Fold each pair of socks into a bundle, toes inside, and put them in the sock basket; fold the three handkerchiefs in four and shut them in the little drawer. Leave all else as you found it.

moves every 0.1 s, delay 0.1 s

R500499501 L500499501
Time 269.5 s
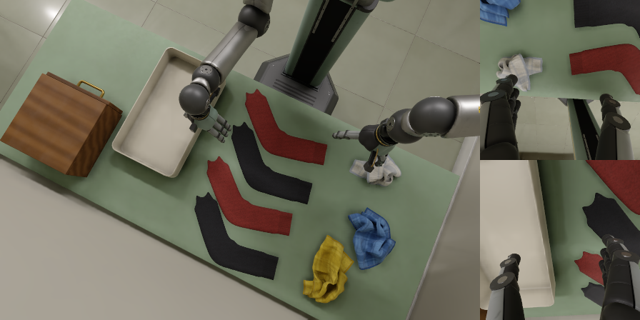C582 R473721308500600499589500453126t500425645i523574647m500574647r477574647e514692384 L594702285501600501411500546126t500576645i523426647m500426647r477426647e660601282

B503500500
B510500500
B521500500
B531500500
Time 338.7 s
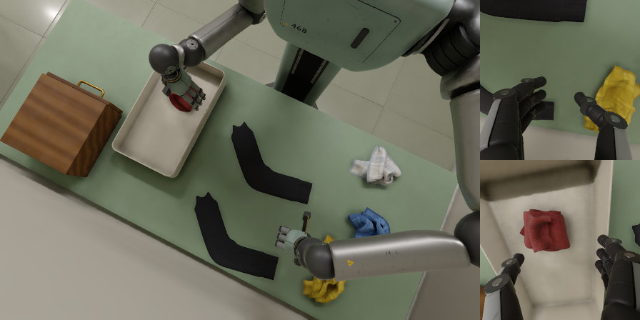C582 R452725338500600500585500448118t500431645i523567647m500567647r477567647e514694397 L546726213500600500596500472045t500533645i523470647m500470647r477470647e606615229

R504500482498504501500t500509500i500491500m500491500r500490500 L496500495t500488497i500507498m500507498r500507498
R505500478498505501500t500510500i500490500m500490500r500489500 L495500493500500501500t500498500i500501500m500502500r500502500
R506500475497506501500i500489500m500489500r500489500 L494500492t500495500i500503500m500503500r500503500
R507499473496506501500t500506500i500489500m500489500r500489500 L494500491t500502502i500499501m500499501r500499501
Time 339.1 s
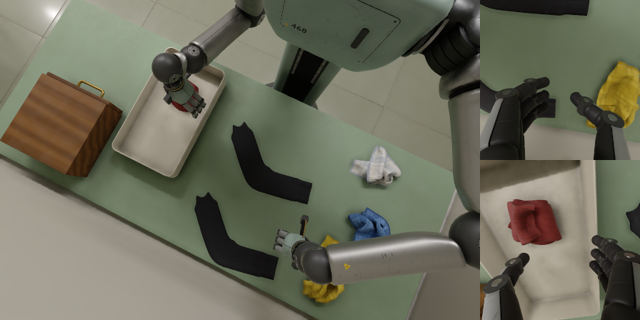C582 R454725329499600497581499442098t500441646i523556647m500557647r477555647e511695395 L544726210500600500596500472034t500526644i523474646m500475646r477475646e604615229

R507499473497506501500t500506500i500489500m500489500r500489500e487504491 L494501492t500502501i500499500
R506499472497506501500t500506499i500489500m500489500r500489500e485504490 L494501492
R506500472496506501500t500508499i500489500m500489500r500489500e487503488 L494501492
R507500472496506501500t500509500i500488500m500489500r500488500 L494501492500500501500
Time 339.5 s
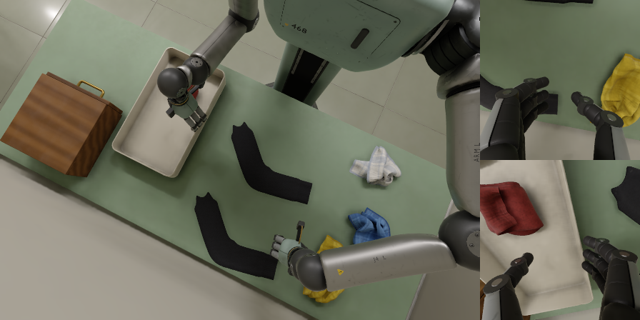C582 R456725316497600493576498435078t500448645i523543647m500543647r477542647e506697391 L541727206500600500596500472036t500528645i523474646m500474647r477474647e600616229

R507499473497506501500t500509500i500488500m500488500r500488500 L495501492
R506499472497506501500t500510500i500489500m500488500r500489500 L494501492
R506500472496506500500t500510500i500495500m500495500r500495500 L494501493
R506499473496506500500t500510500i500496500m500495500r500496500 L495501493
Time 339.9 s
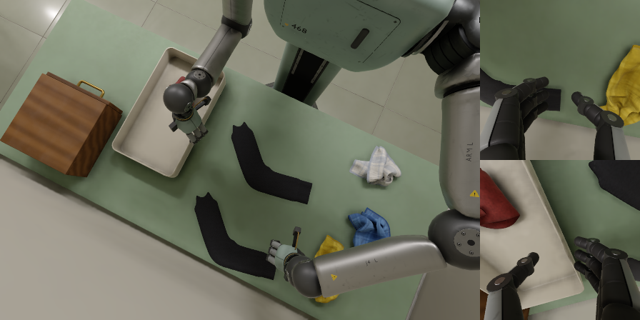C582 R459725303494599489569496428055t500458645i523530647m500530647r477529647e500698386 L538728202499600500596501472036t500528645i523474646m500474647r477474647e597617230

R507499472497506501500t500511500 L495502493
R506499472497506501500t500501500m500498500r500499500 L495502493
R506499471499506500500t500507498i500495499m500495499r500495499 L494502494
R506500470501506499500t500502500i500499500m500499500r500499500 L494501494
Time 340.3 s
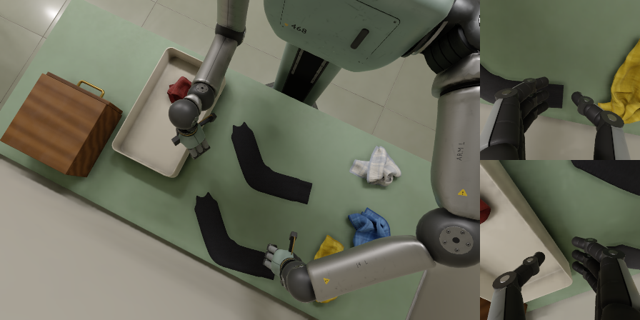C582 R461725290492599485562493422044t500466645i523527647m500527647r477527647e496699380 L536729198499600500596501472036t500528645i523474646m500474647r477474647e592619230

R506501470501506498500t500505500 L494501493
R507501468501506498500t500504500i500499500m500499500r500499500 L494501493
R507502468502505498500t500512497i500494498m500495498r500495498 L495501493
R507502467502505498500t500502500i500501500m500501500r500501500 L494501494
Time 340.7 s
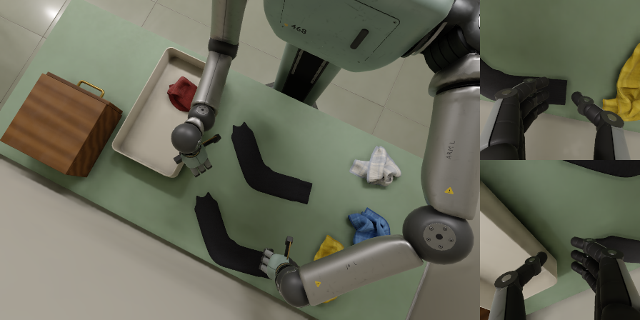C582 R464726276493599489554494416037t500471645i523525647m500525647r477525646e490699367 L533730195499600500596501472036t500528645i523474646m500474647r477474647e588620231

R506503467502506498500 L494502494
R506504467501506498500r500504501 L494503494
R506504469501506498500 L495503494
R506505470502506498500 L495503495
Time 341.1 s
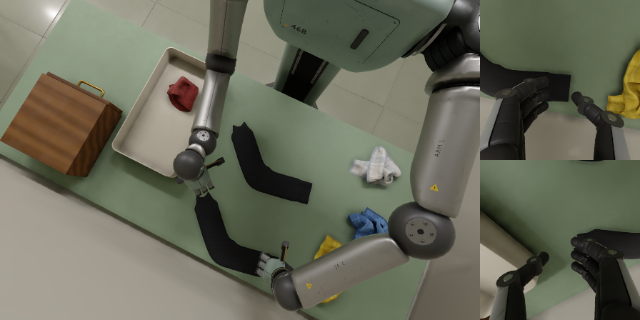C582 R467728261496600492547495412035t500473645i523526647m500526647r477526646e488696352 L530732191499600500596501472036t500528645i523474646m500474647r477474647e582623233

R505506472502506498500 L495503495
R505506473501506498500 L495504496
R504507476501506498500 L496504496
R503508479501505498500 L496505496
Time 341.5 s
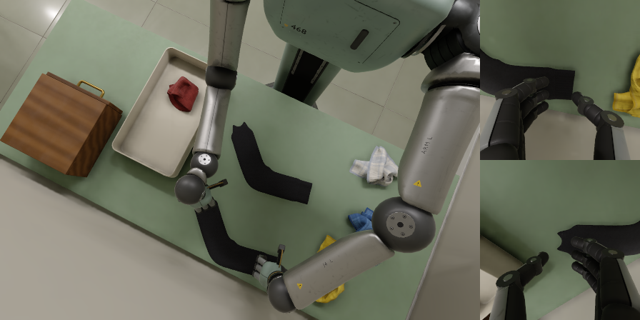C582 R469731248499600496538497408036t500472645i523526647m500526647r477526646e489692338 L528734189499600500596501472036t500528645i523474646m500474647r477474647e576626235

R502509483501504499500 L497506497
R501511486501504499500 L498508498
R501516489 L498512499
R501521492500501500500 L499516500e480521516
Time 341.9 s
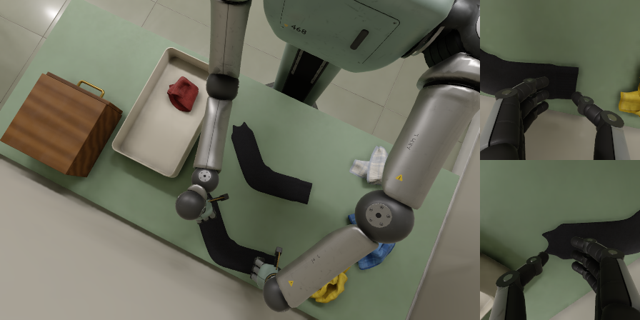C582 R469736240501600498532498405036t500472645i523526647m500526647r477526647e490688329 L526738186499600500596501472036t500528645i523474646m500474647r477474647e570630239

R500519495 L500515500e482521516
R501514498 L500511501
R501508500
L501500503
